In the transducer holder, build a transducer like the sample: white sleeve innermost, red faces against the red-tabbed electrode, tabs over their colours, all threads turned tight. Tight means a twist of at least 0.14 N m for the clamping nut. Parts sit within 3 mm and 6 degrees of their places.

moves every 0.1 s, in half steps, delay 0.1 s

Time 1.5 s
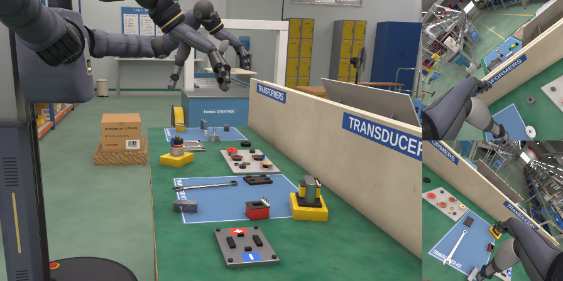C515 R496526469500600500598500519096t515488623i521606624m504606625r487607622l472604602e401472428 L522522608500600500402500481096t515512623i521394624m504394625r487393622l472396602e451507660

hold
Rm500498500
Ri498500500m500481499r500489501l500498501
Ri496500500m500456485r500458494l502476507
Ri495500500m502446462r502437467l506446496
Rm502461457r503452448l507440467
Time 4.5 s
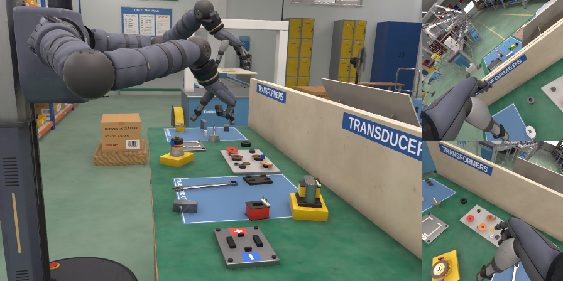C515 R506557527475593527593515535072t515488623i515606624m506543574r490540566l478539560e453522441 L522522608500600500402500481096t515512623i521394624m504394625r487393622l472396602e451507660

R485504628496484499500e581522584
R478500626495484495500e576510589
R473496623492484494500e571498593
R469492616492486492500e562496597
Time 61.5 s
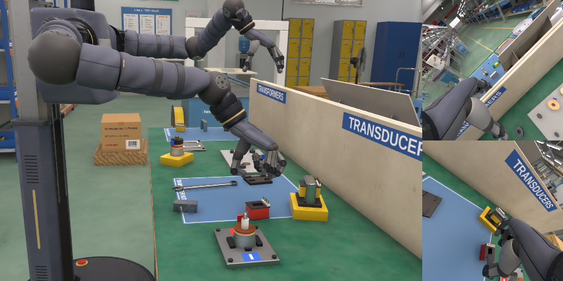C515 R531576457496599488599503486028t516517607i516577608m506544575r490540566l479539559e443512427 L547522578500600500400500502096t515512623i521394624m504394625r487393622l472396602e488507644

R528512620497540504500
R528512620499540503500
R528514620499540503500e606522596
R528514620497540504500e598518607
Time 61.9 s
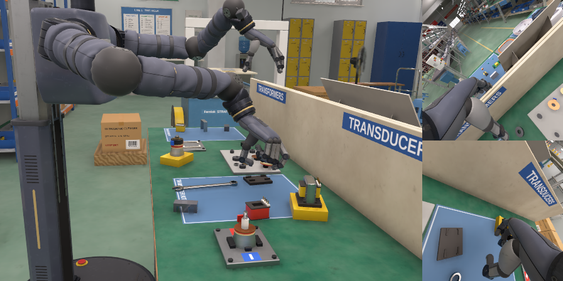C515 R538579484490599489590504457028t516517607i516577608m506544575r490540566l479539559e467519444 L547522578500600500400500502096t515512623i521394624m504394625r487393622l472396602e488507644

R528512620497540504500e589520621
R526512617499538503500
R525512611499534503500
R518510592499528503500
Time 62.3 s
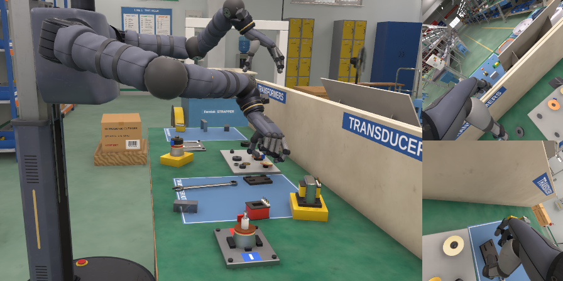C515 R544582510485598491573505432028t516517607i516577608m506544575r490540566l479539559e483524472 L547522578500600500400500502096t515512623i521394624m504394625r487393622l472396602e488507644

R512506563501520502500
R508502534500512500500
R504500512
R501500502
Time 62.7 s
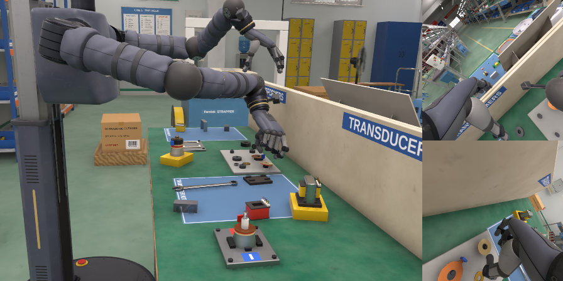C515 R546583522482598493563506423028t516517607i516577608m506544575r490540566l479539559e487525483 L547522578500600500400500502096t515512623i521394624m504394625r487393622l472396602e488507644

hold
hold
hold
R498506501503500501500i500499500
R499514503
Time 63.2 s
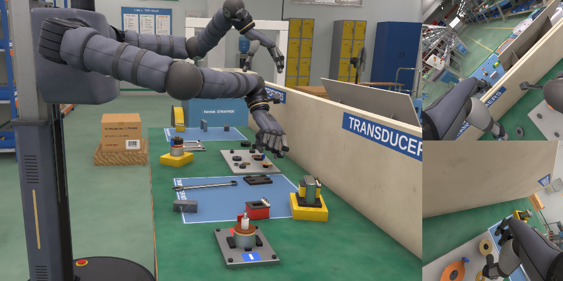C515 R546584522482598494563507423028t516517607i516577608m506544575r490540566l479539559e487525483 L547522578500600500400500502096t515512623i521394624m504394625r487393622l472396602e488507644

R499522503503500501500
R499526503502498504500
R498524501
R497516499500500500500e497504499
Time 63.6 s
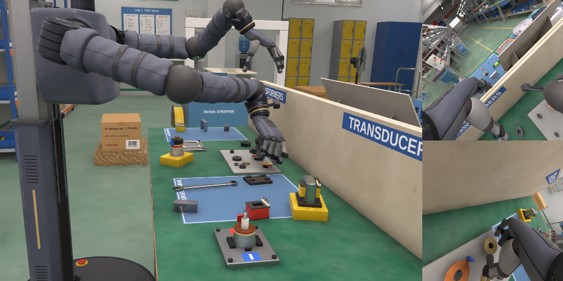C515 R546589523480598495564509423028t516517607i516576608m506544575r490540566l479539559e486528484 L547522578500600500400500502096t515512623i521394624m504394625r487393622l472396602e488507644

R497508499e499498498
Re502494499
hold
R500500500
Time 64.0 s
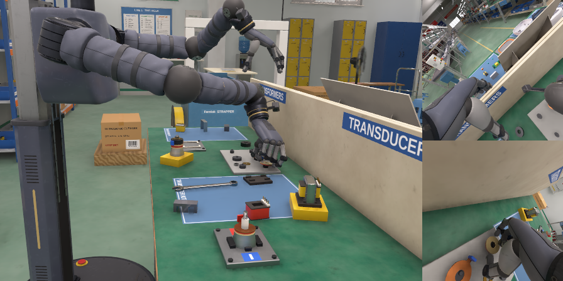C515 R546590523481598495564509423028t516517607i516576608m506544575r490540566l479539559e486527484 L547522578500600500400500502096t515512623i521394624m504394625r487393622l472396602e488507644

Rt501504500i501496500
Rt501505500i501495500
Ri501495500
Rt500503500i500495500
Ri500495500
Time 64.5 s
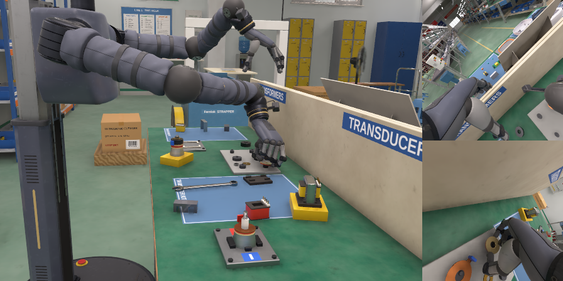C515 R546590523481598495564509423021t517522607i517571608m506544575r490540566l479539559e486527484 L547522578500600500400500502096t515512623i521394624m504394625r487393622l472396602e488507644

Rt500497500i500499500
Rt500501499i500497498m500500498r500500499
Rt500504498i501495497m500500497r500500497l500500497
R498498501t500506498i501494497m500500497
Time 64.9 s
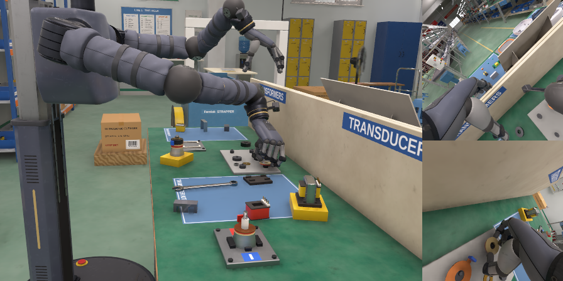C515 R546590523481598495564509423020t516521607i517569607m506544574r490540565l479539559e486527484 L547522578500600500400500502096t515512623i521394624m504394625r487393622l472396602e488507644

R500492500i501495498m500500497r500500497l501500497
R500484500t501507498i501493499m500500497r500500497l501501498
R498476496m500500497l501501498
R498470487502494499500m500500497r500500497l500500498
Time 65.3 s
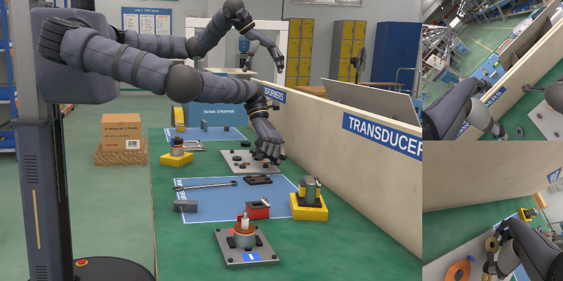C515 R545588523481598495564509423019t517522607i517568607m506544570r490540561l479540555e486526483 L547522578500600500400500502096t515512623i521394624m504394625r487393622l472396602e488507644

R491468455502480499500
R481470420504468498500m500500497r500501497l500500498
R476478396505458497500
R473484386505452497500m500500497r500501498l500501498e430476367
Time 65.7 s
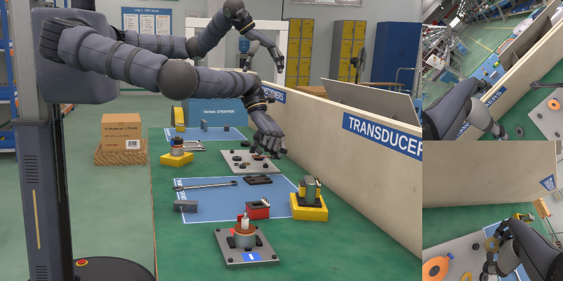C515 R543581510483598494577509436019t517522608i517568607m506544566r490541558l479540553e479523462 L547522578500600500400500502096t515512623i521394624m504394625r487393622l472396602e488507644

R472486384506452499500e415472373
R473486386506452499500e407474388
R473488386506452499500m500501499r499501499l500501499e401476403
R473488386506452499500e399472417
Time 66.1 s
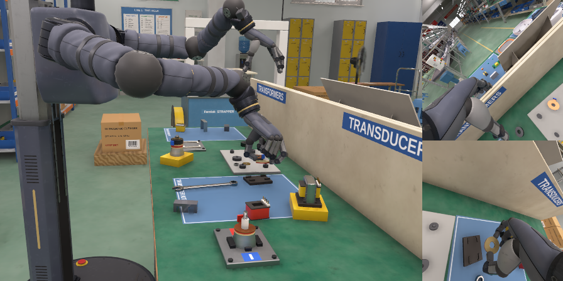C515 R537578485487599492595510469019t517522608i517568607m506544564r490541557l478541551e459517437 L547522578500600500400500502096t515512623i521394624m504394625r487393622l472396602e488507644

R472488384504452500500
R474488383505452502500r500502499
R475488385505452502500
R475488385505452502500
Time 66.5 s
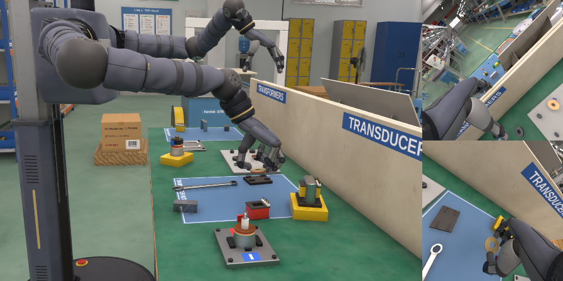C515 R531576459490599493599511506019t517522608i517568607m506545563r490543556l478542550e439512425 L547522578500600500400500502096t515512623i521394624m504394625r487393622l472396602e488507644

R476488387505452502500
R475488389505452502500
R475488389505452502500
R475488389505450504500
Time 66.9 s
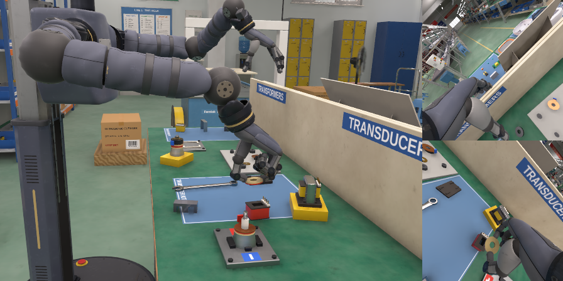C515 R526573433491599493591511541019t517522608i517568607m506545563r490543555l478542550e431510422 L547522578500600500400500502096t515512623i521394624m504394625r487393622l472396602e488507644

R477492393503452505500
R479500403502456504500
R485508431501470502500
R491514464501484502500
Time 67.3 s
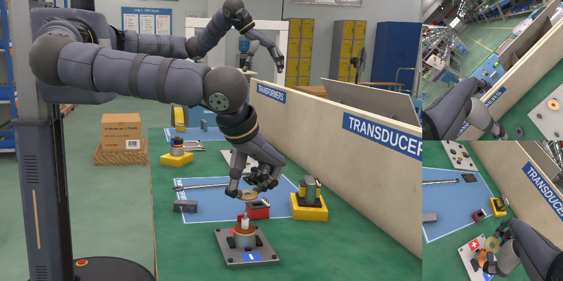C515 R521572411491599493572511568019t517522608i517568607m506545563r490543555l478542550e439513425 L547522578500600500400500502096t515512623i521394624m504394625r487393622l472396602e488507644

R495512487
R498504496498498501500
hold
hold
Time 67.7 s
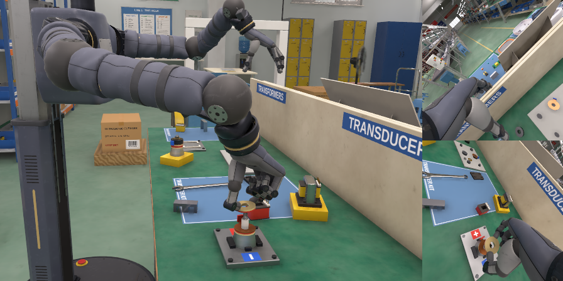C515 R520574408491599493569512572019t517522608i517568607m506545563r490543555l478542550e441514426 L547522578500600500400500502096t515512623i521394624m504394625r487393622l472396602e488507644

hold
R502500499497500504500t500507496
R504504498493500513500
R504506500492500515500
